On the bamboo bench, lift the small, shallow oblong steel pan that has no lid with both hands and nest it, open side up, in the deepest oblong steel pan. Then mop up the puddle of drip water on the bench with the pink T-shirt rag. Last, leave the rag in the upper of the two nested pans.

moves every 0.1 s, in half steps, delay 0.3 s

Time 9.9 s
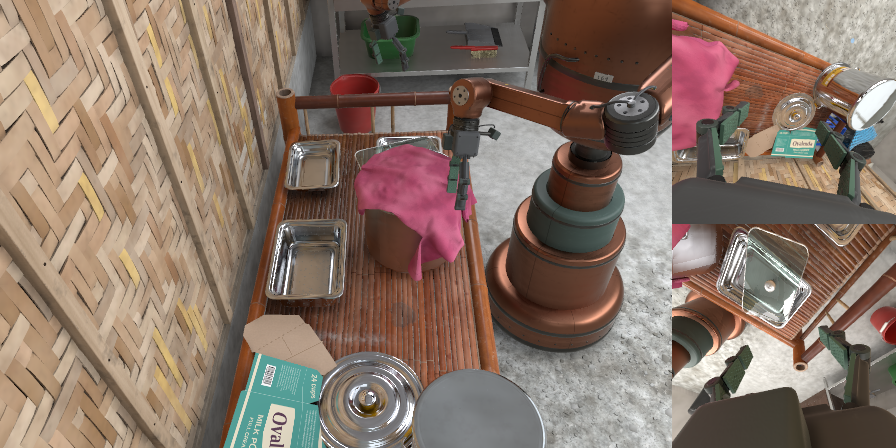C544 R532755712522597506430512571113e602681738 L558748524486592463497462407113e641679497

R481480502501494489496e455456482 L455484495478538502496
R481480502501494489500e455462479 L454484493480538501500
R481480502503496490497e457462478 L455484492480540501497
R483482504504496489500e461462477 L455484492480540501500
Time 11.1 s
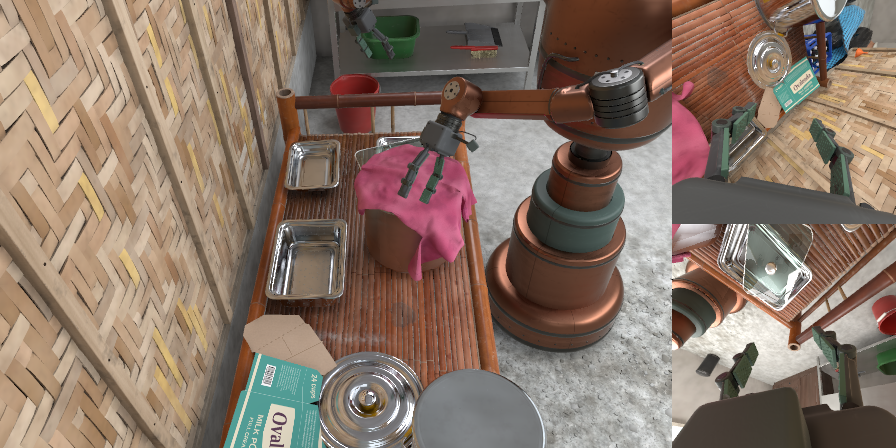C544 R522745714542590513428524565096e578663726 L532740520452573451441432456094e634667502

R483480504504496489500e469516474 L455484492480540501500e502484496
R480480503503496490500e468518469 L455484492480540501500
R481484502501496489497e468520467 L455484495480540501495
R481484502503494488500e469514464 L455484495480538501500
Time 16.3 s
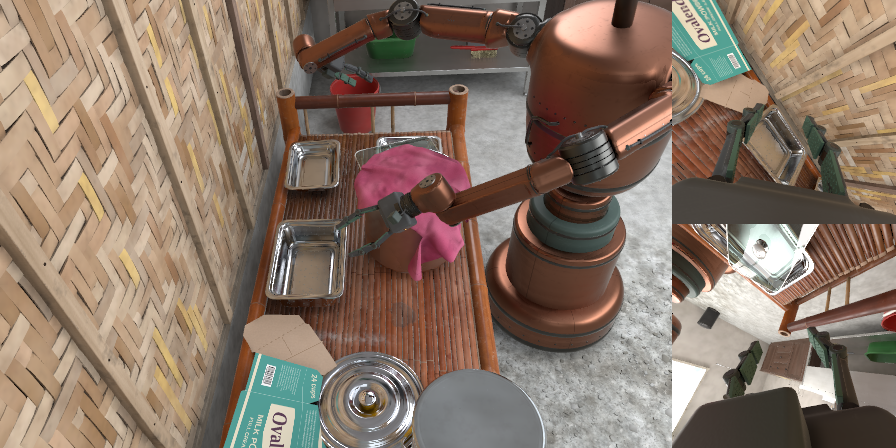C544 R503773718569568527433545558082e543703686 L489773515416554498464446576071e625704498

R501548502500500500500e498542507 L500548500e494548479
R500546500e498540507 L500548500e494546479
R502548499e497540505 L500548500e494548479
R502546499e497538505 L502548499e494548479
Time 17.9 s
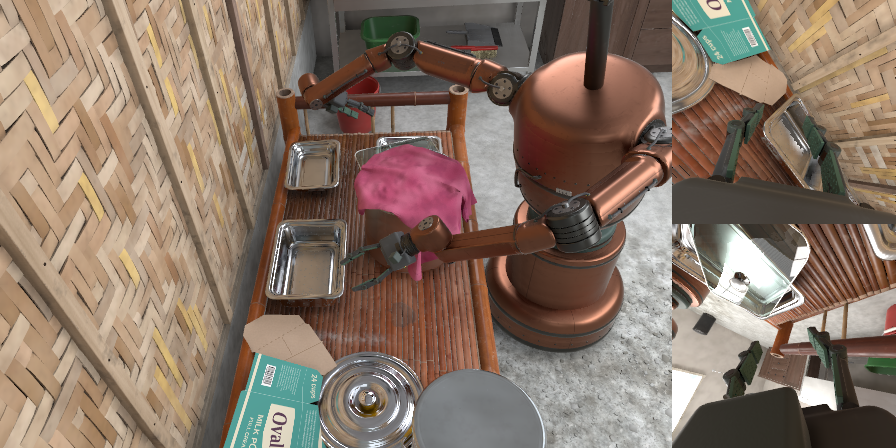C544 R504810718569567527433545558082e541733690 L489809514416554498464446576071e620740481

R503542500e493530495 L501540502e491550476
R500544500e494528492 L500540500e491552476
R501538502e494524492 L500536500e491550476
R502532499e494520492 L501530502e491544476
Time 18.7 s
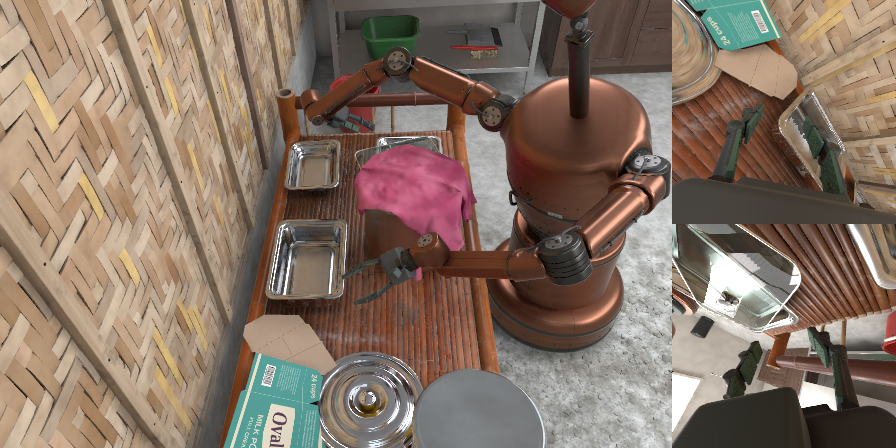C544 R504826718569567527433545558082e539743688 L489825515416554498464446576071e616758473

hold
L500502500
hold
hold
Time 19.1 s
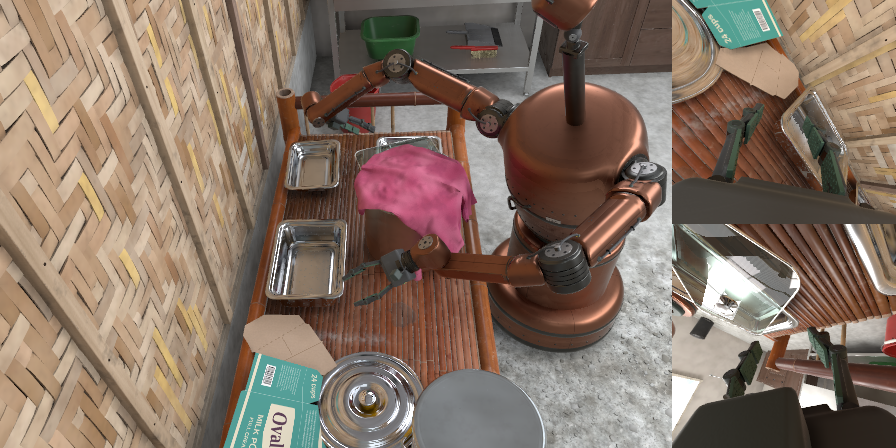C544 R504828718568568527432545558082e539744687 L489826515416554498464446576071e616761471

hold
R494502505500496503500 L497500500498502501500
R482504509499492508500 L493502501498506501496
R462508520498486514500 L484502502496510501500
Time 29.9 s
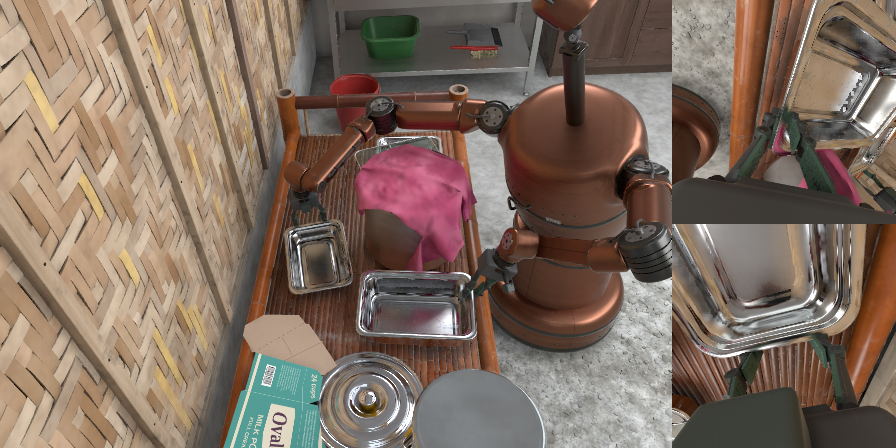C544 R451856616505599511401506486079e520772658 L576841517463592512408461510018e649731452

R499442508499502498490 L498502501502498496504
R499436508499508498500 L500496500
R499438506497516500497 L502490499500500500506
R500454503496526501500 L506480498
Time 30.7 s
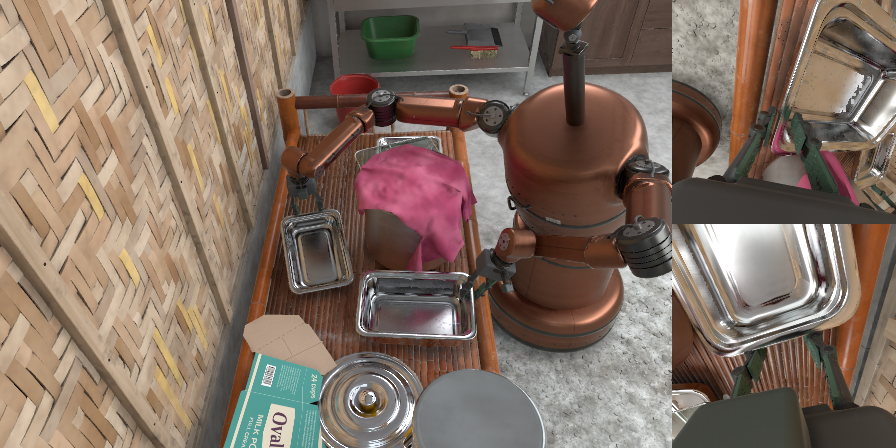C544 R450842617505599509400505495066e521766661 L576841517465593513407464508030e648728453

R499482496492542503500 L478436505496514498503
R498482494492544503500 L449434510493524498500
R498482494492544503495 L426432516490532497500
R498482494492542503500 L409428521489536499500
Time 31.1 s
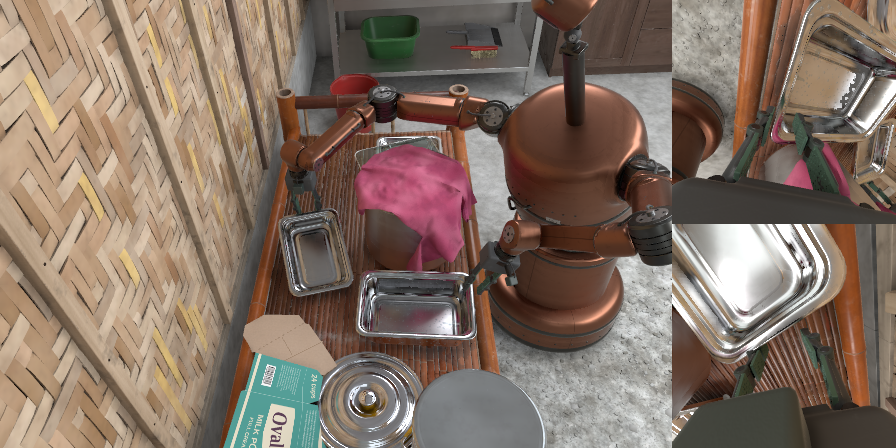C544 R450838617504600503402503521059e522764664 L577832516466593513407464510035e652720455

R499484496492542503496e507480515 L402426524489538499503
R499484496492542503500 L400426526489540499500
R498484494492544503500 L400428526489540499500
R498486494491542502500 L400428526489540499500e441514535
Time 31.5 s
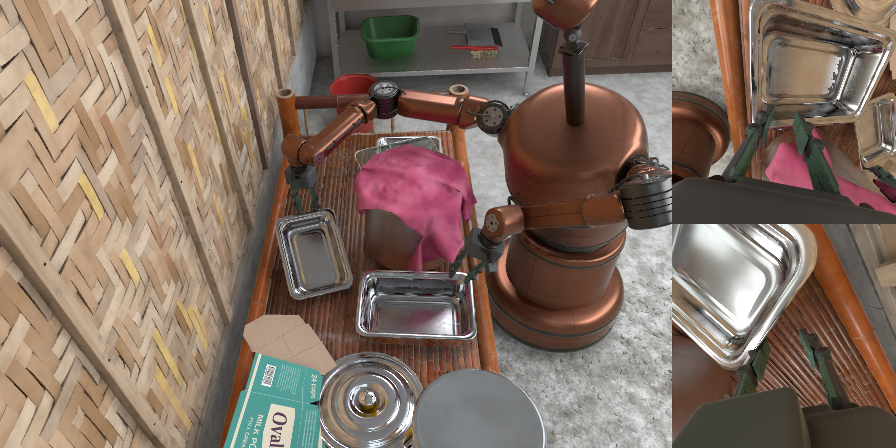C544 R449835615502600498412503547054e523762666 L565819519469594514410466528036e646705466

R499490496491542502496 L400428526489542499504e434520540
R499496493491542505500 L400426526489542499500e428526545
R501500494492544503500 L402428524489540499500e424528553
R499502493492542503500 L401430523489540499500e425528563
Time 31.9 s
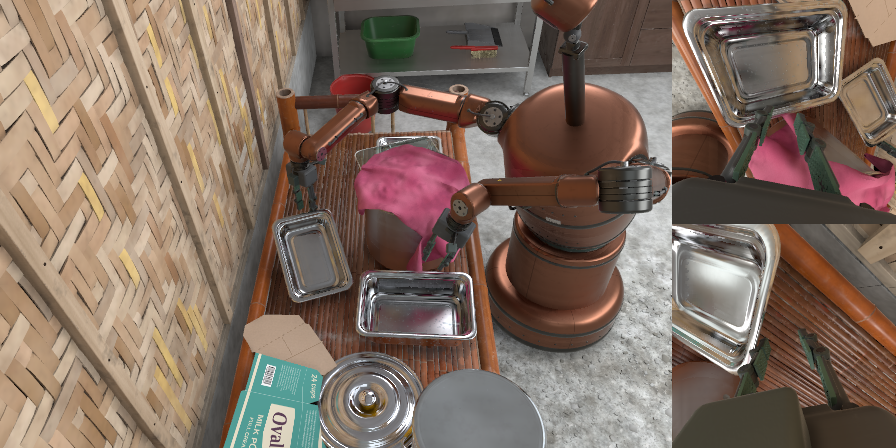C544 R449833615498600493429504570052e524759669 L546806523474595515420470552039e635705474

R501504494492542503500 L401434523490540500500e422534569
R501506494492542503500 L404458520491536505500e430536569
R501506494492542503496 L408488517492530509503
R501504494492540503500 L416530513494524515500
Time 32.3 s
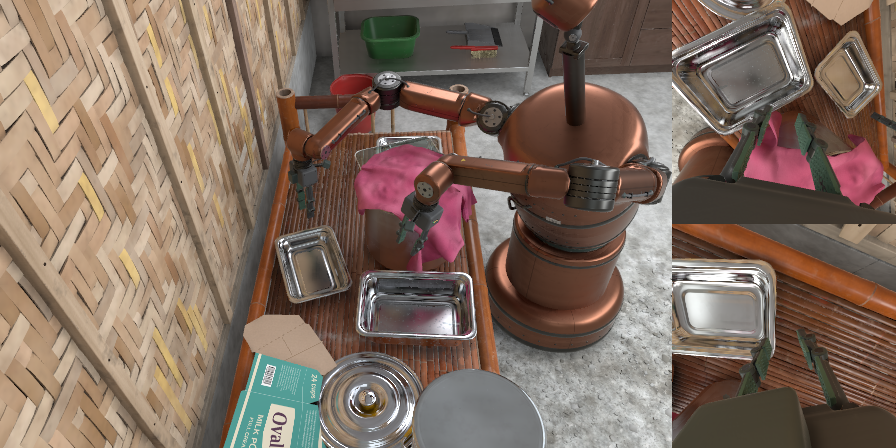C544 R449833613493599489450506587048e526757672 L527792528480597514437476574043e621710484

R499502496494536505500 L421562510496520521500
R500500497495526504500 L425588506497518525500e471560505
R502500499497516502500 L428598506498516527500e476562502
R502498499497508500500 L430602505498514527500e476568502
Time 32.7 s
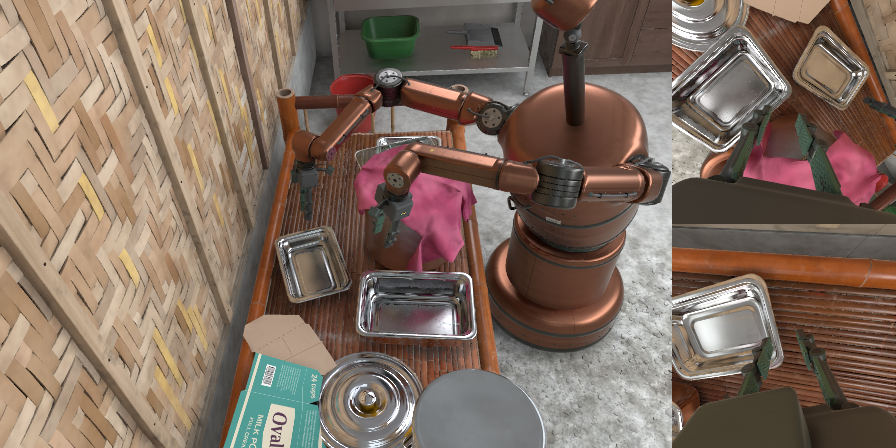C544 R448834612488598487475510596044e528756674 L510789532480597514455478587046e609719496

L430604505501514527500e476578502
L430606505501514527500e477584506
L430604505501514527497e477588513
L435598505500512526500
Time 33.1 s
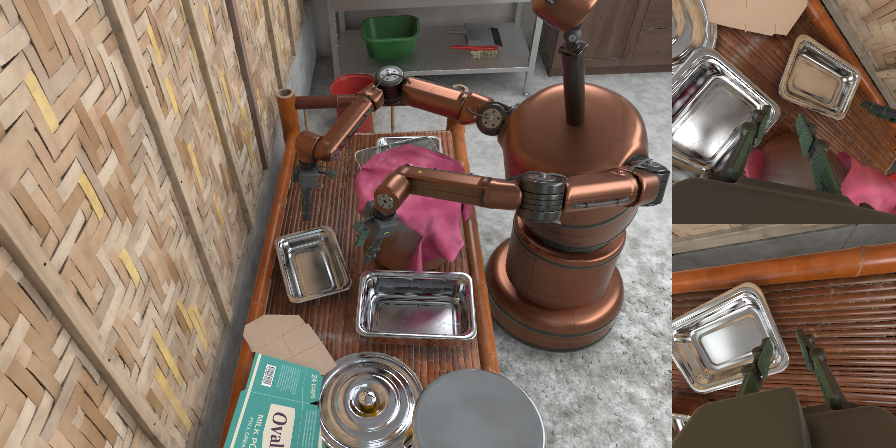C544 R448835612484598487488512599044e528755676 L496806534468594516468474591046e603731498

L440586505499512524500
L454566503501510520500
L467546501500506516500
L482524499
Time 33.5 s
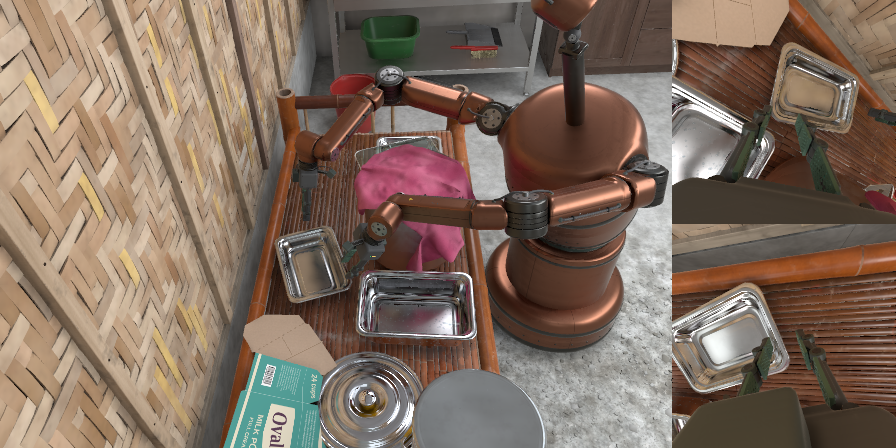C544 R448834612485598486489512599044e528755676 L484826535456588520481469593043e598748501

R502498499
hold
hold
hold
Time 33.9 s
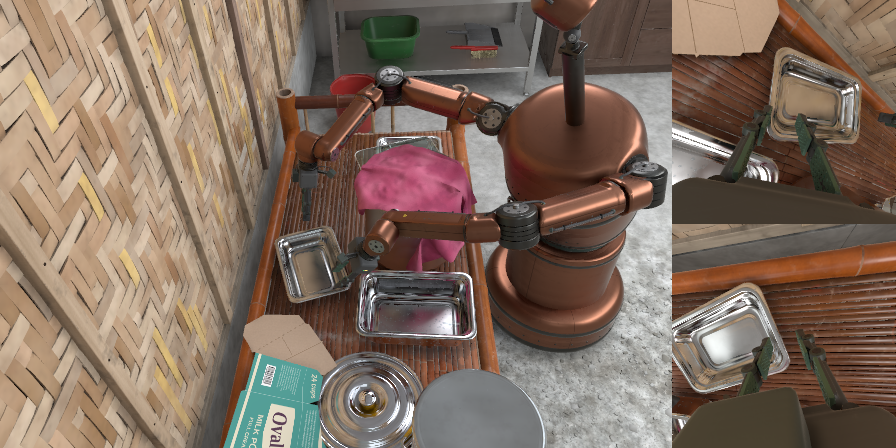C544 R448834612485598486488512599044e528755676 L477836536450583522489468594043e596759504

hold
Re502486499
Re498478494
Re499470493 Le500496503
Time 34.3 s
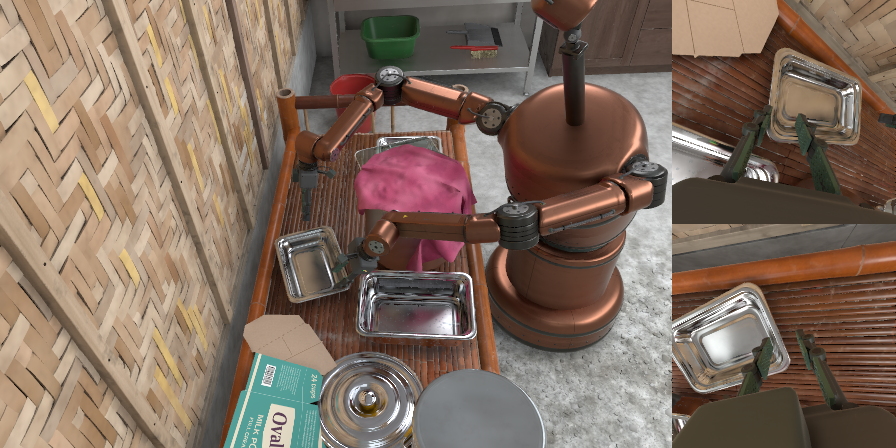C544 R448835612485598486488512599044e528755675 L476836536449583522489468594043e596759505

Re498472494
Re498474494
Re499478493 Le500502500
Re499478493 L502500499e500504500
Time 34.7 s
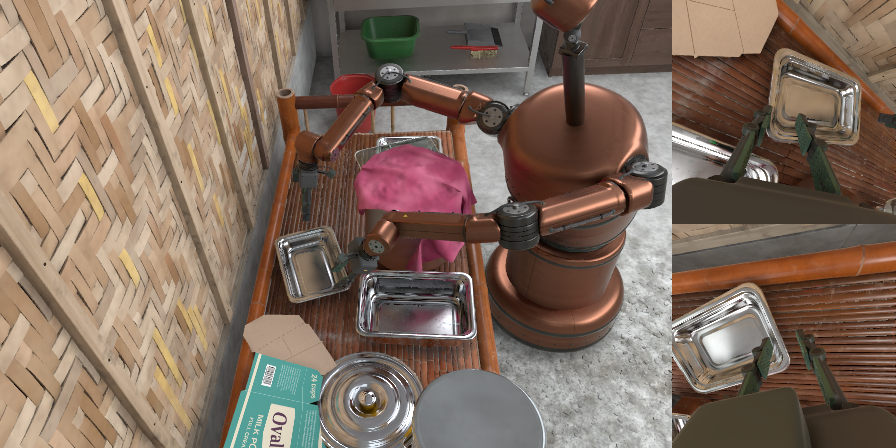C544 R448835612485598486488512599044e528752675 L477836536449583522489468594043e596759504

Re498478491 Le500500503
Re501480492
Re498478488
hold
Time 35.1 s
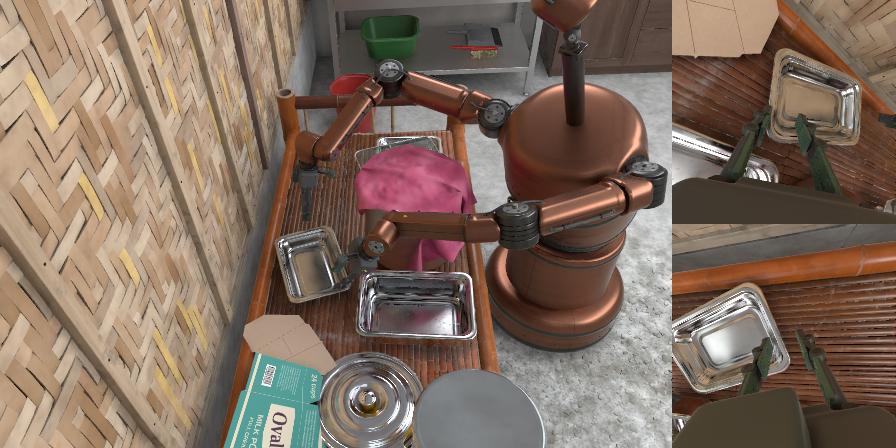C544 R448835612485598486488512599044e528747673 L476836536449583522489468594043e596759505

Re500480490
Re498480488
Re500476487
hold
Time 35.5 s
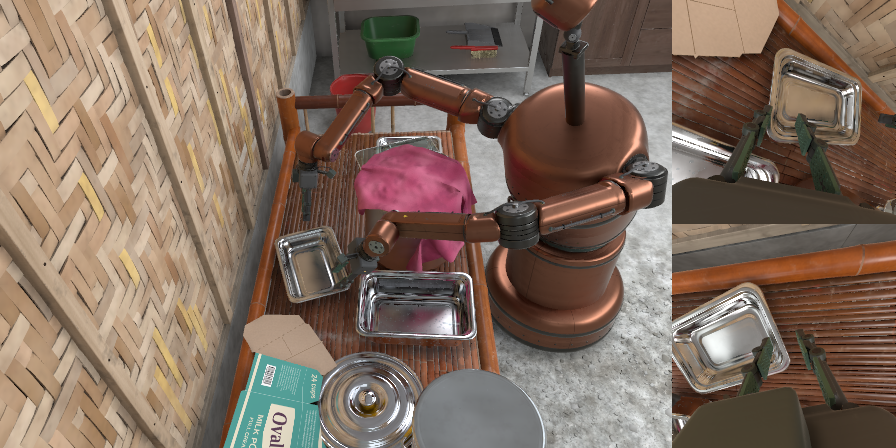C544 R448835612485598486488512599044e528743672 L476836536449583522489468594043e596759505

Re501484492
hold
hold
hold
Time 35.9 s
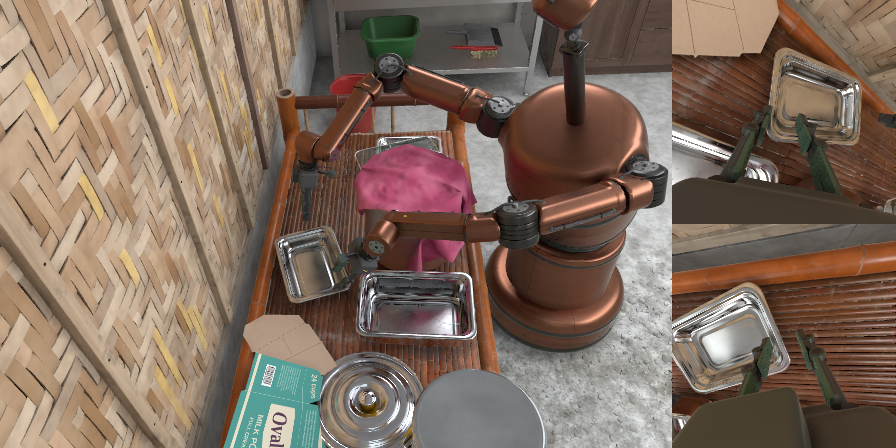C544 R448835612485598486488512599044e528740670 L477836536449583522489468594043e596759505

hold
hold
R499498498 L502498499
R491502492501496502500 L498502494503496500500
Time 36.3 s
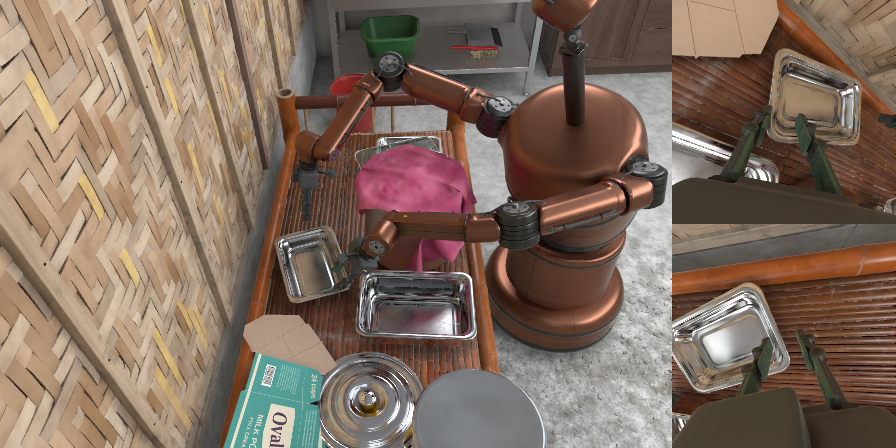C544 R448835612485598486488512599044e528738669 L476836536449583522489468594043e596759505

R479506481500492500500 L493510488504490502500
R464516465500486500500 L486524483507484505500
R454526455500482500500 L479536481507480505500
R458540460501484502500e467522429 L477550487505484503500
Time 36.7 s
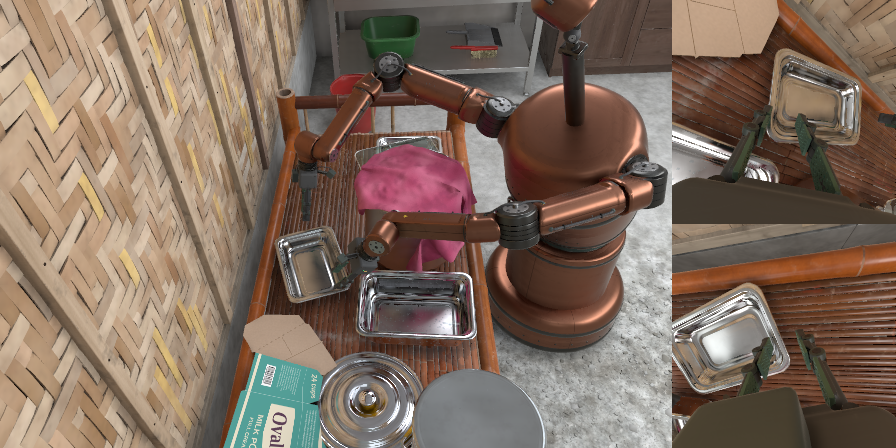C544 R448835611485598486488512599044e527738668 L476836536449583522488468594043e596759505

R469552471501490502500 L478556502504490502500
R483556482 L482552512
R494554489 L484544512e493552575
R499544493 L489530509e495540568
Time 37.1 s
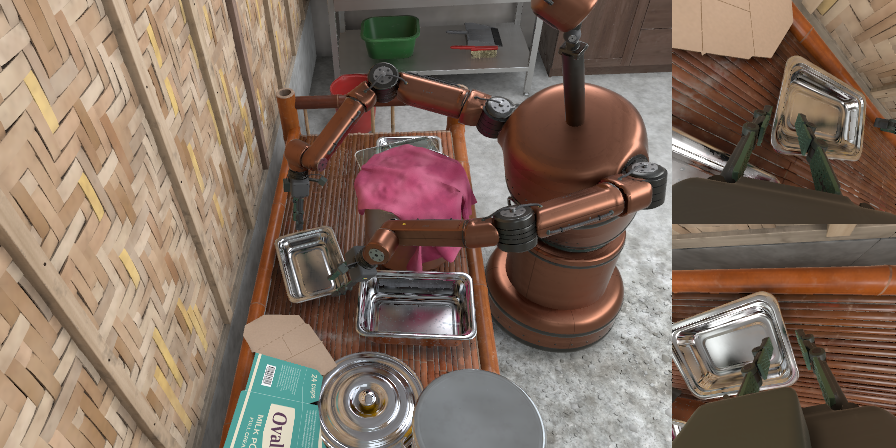C544 R440840604487598485478512597044e521742657 L473842532445581520479464591043e595765507

R499532496 L494518505e497526554
R500518497 L498508501e498514530
Le500506513
hold
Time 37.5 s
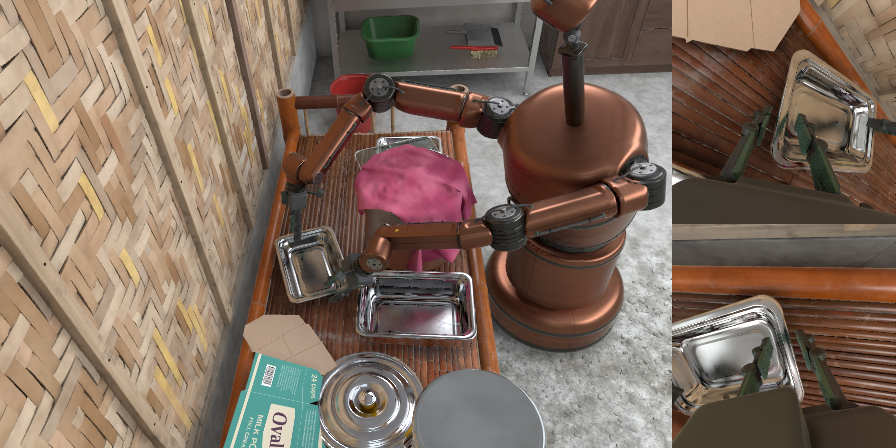C544 R438850602487598485476512596044e518747651 L470851535444581520478463590043e594775519

R501496502500500500460 L502496499498500501460
R501498502500500500460 L502498499500500500460
R501498502500500500460 L500498500500500500460
R502498499500500500465 L501498502500500500461
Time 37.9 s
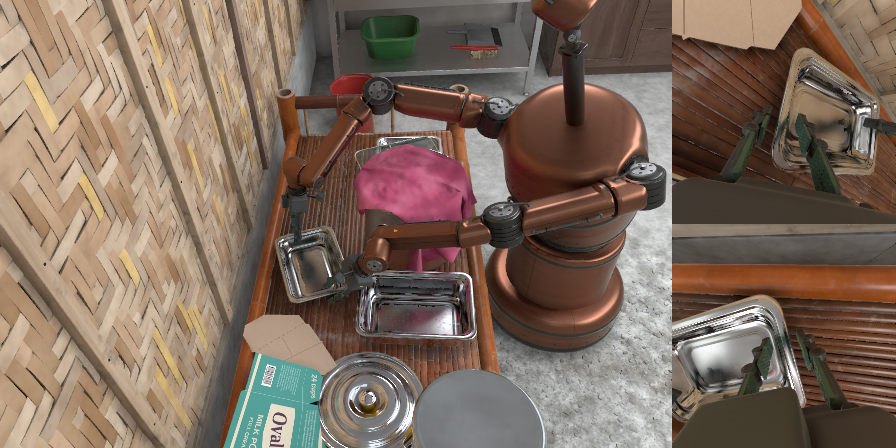C544 R438853601486598485476512596044e518748650 L469852535444581519478463590043e594777523

hold
hold
hold
hold
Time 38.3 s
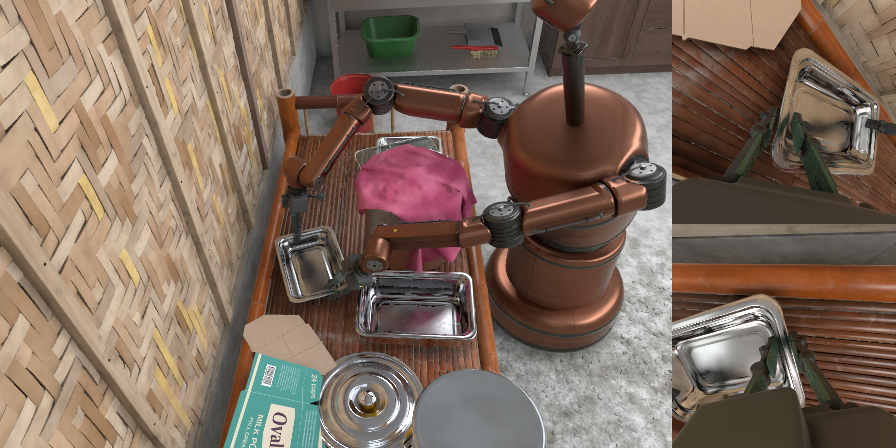C544 R438853602486598485476512596022e518748650 L469853535444581519478463590023e594777523

hold
R501498502
hold
hold
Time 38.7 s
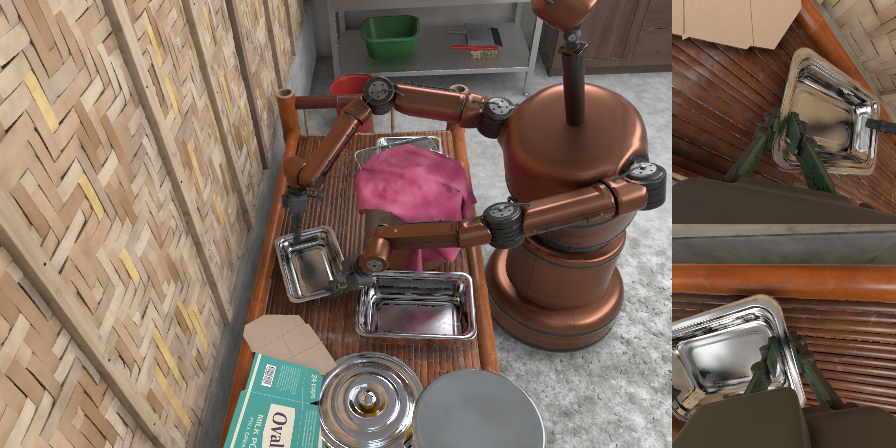C544 R438853602487598484477512596022e518748650 L470853535444581519478463590018e594776522

hold
hold
hold
hold
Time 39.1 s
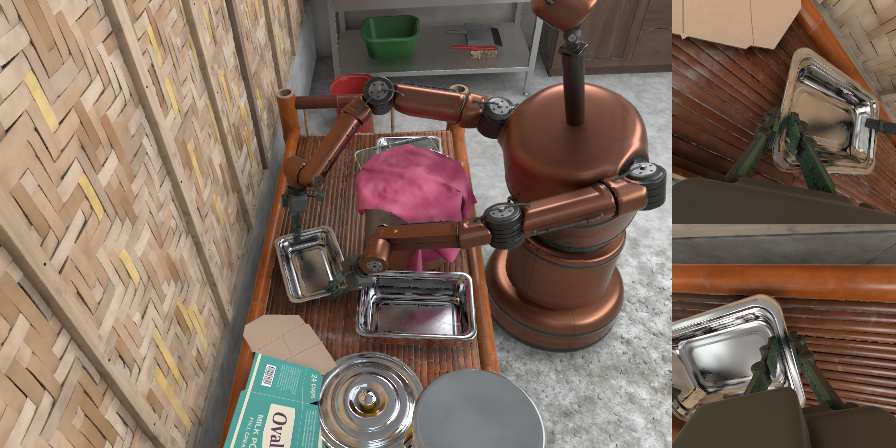C544 R438853602487598484476513596021e518748650 L470853535444580520478462590018e594776522

hold
hold
R501492502 L500492497
R501484502 L500482497
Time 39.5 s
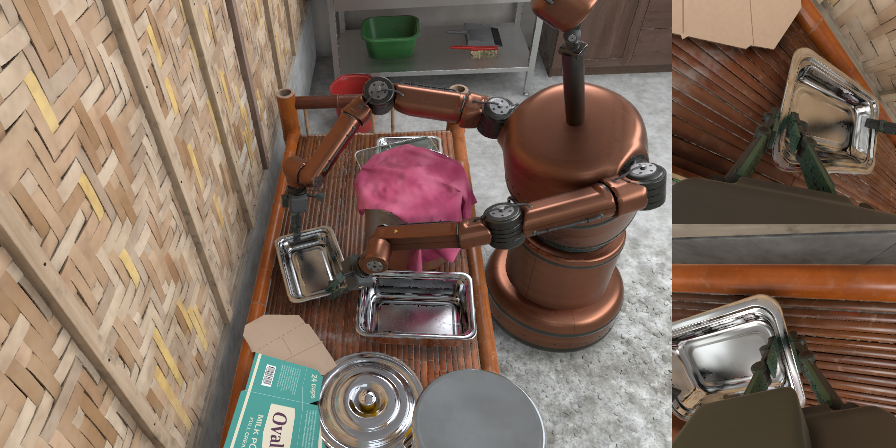C544 R438853602487598484476513596021e518748650 L470853535444580520478462590018e594776522

R503468500 L500466497
R502452499 L503452498
R503440498 L505442496
R503436498 L505436496e501444463
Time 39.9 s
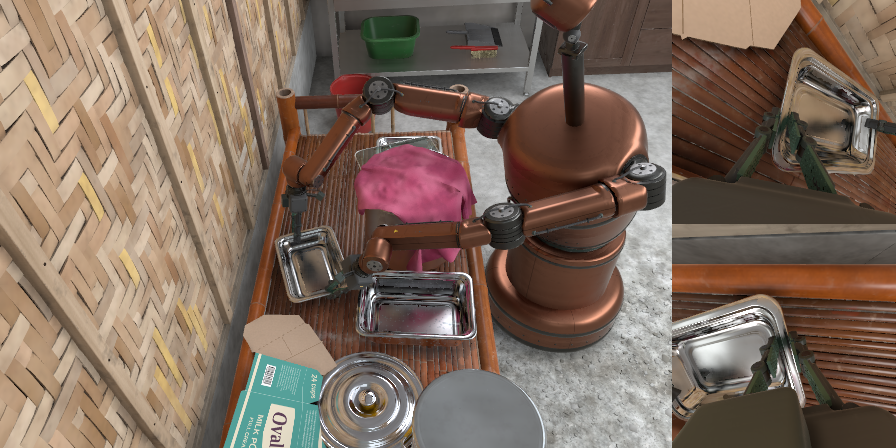C544 R438852602487598484477513596021e518748650 L469852535444580520478462590018e594776521

R506432498 L506432495e503442472
R506432498 L505430496e503444478
R503430498 L505430496e503450482
R503434498 L505434496e503454485
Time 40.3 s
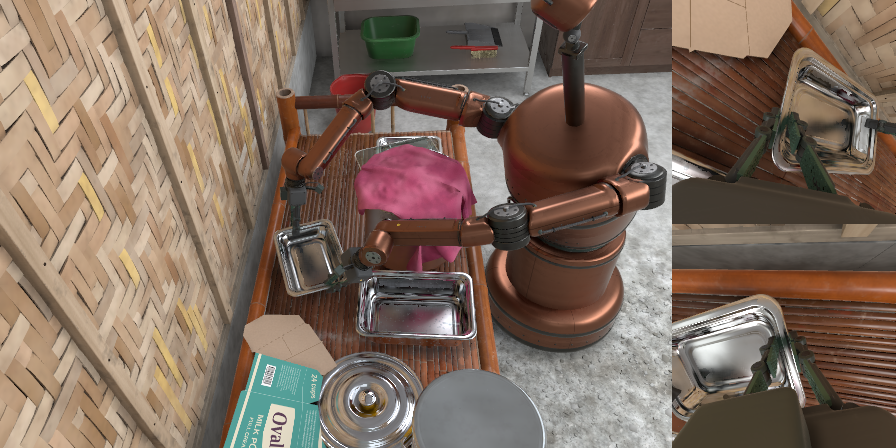C544 R438843601487598484477513596021e520744653 L470843535444580520478462590018e594768513

R502440496 L503440495e503458488
R504446499 L505446496
R502462499 L503462498
R502474499 L502476499
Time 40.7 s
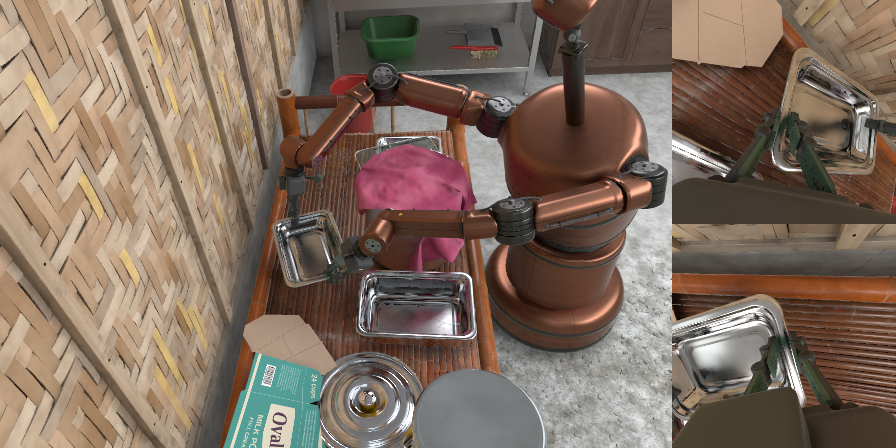C544 R439831601487598484476513596021e521740656 L470831534444580520478462590018e595758509

L502486499
R503492500
hold
hold
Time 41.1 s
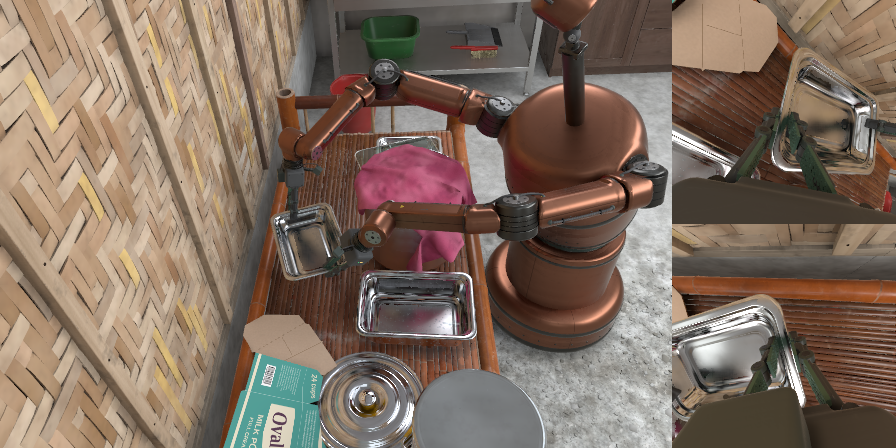C544 R439823600487598484476513596021e522738657 L471823534444580520478462590018e595754507

hold
R504496492504496502500 L511496494497496500500
R508496481504492502500 L524494488497492500500
R514496463504484502500 L547494478496484501500
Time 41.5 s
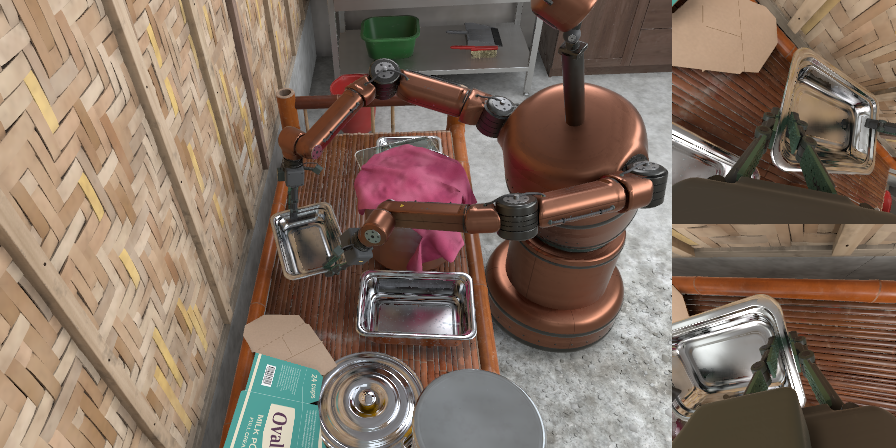C544 R439823600487598484477513596021e522737657 L471823534444580520478462590018e595753507

R522494447504478502500 L567494472497478500500e534412447
R528494432504472502500 L585494465497474500500e541396452
R532494421504468502500 L595494462498472497500e544400459
R535494416504466502500e490496462 L601494463498470497500e546418458
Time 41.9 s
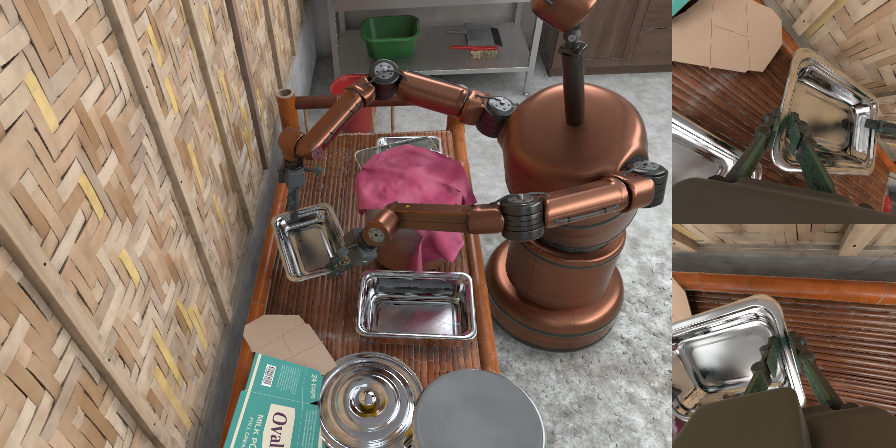C544 R440822597487598483473513595021e522738656 L474822532442580517474462589018e598748501

R535496413502466503500e490496459 L599496464499470496500e547442453
R536492410502466503500e492494458 L598496466499470496500e547460450
R537492409502466503500e491498453 L596494467499470496500e544472452
R539494408502466503500e491500453 L593496469498470497500e540474463
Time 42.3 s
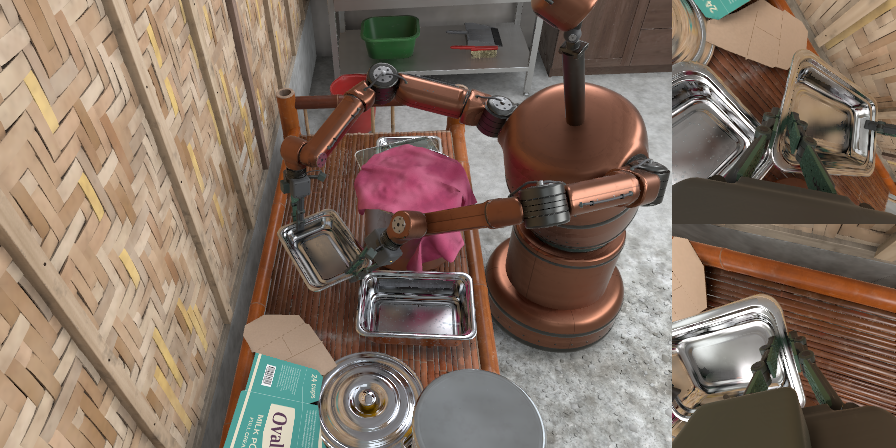C544 R445822583492598482456513589021e520738649 L491822525440580506458462583018e606730492

R539496408501468504500e493500452 L590496472498470497500e536476469
R543494410501468504500e494500454 L590496475498470497500e534478473
R547496414501468504500e495498453 L589496480499470496500e530480476
R552498418502468503500e498498458 L591498486499470496500e527480486
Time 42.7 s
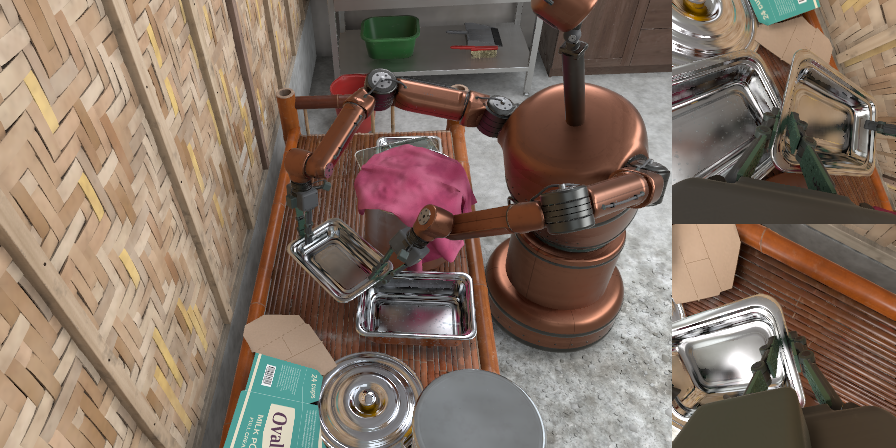C544 R452821566495598481438512578021e518737640 L509821519440580493442462572018e615725481

R556498422501470502500e499500463 L591498492498470497500e522480493
R561498426500470503500e500498464 L592498496498470497500e516478495
R562500427500470503500e501496466 L590502497498472497500e513482500
R564502426500470503500e501498463 L588502499499472496500e511484504
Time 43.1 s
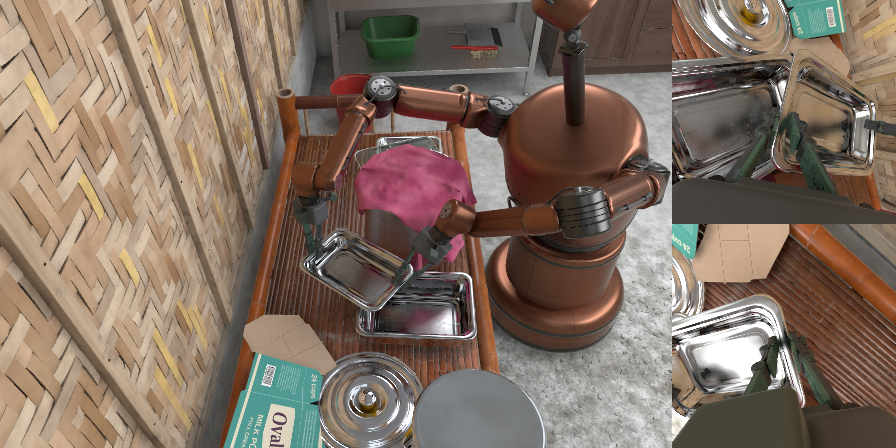C544 R460821550499598480424512563021e517738631 L525821515442580482429462559018e621722476

R567500426500470503500e502500460 L587502500499472496500e508484507
R569500427500470503500e502498455 L584502500499470496500e505486509
R569500427500470503500e504500453 L582502501499470496500e500488510
R571500425500470503500e505500452 L580502500499470496500e497488510
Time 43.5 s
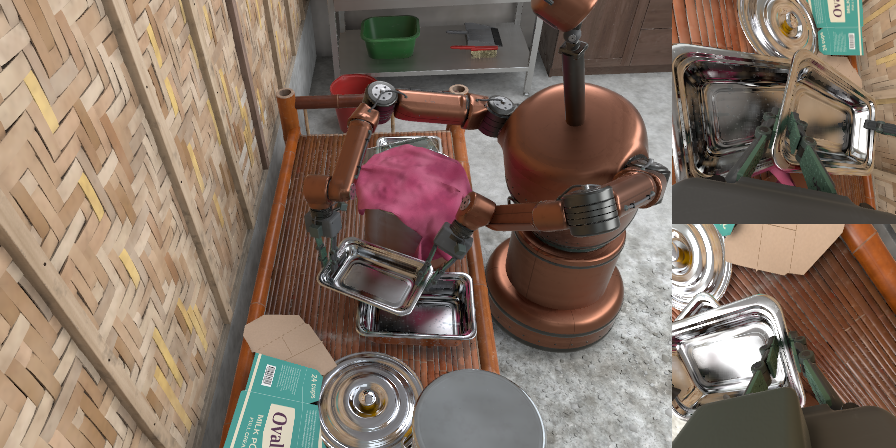C544 R472822536503598480413512547021e516738623 L542822514447579471419461544018e623720474

R572502427500470503500e507502451 L578502502499472496500e496488511
R569506432500472503500e508502453 L570508501498474497500e493496511
R561514441500476503500e508506458 L560516501498478497500e492504512
R544524459500482503500e505512468 L541528500499484496500e485514507
